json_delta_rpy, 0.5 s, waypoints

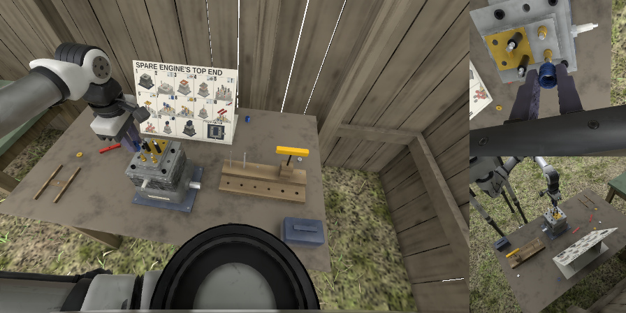R 593 270 272, 0 0 -100, -99 16 0, 20. Base. Head 0 54. Camera 243 0 696, 59 0 -81, 0 -100 0

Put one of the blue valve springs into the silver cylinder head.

{"arm": {"position": {"x": 0.0, "y": 0.7, "z": -41.0}, "rotation": {"roll": 1.5, "pitch": 0.0, "yaw": 0.0}, "grip": 0.15}, "base": {"forward": -0.1, "left": 0.2, "turn_left": 0.0}}
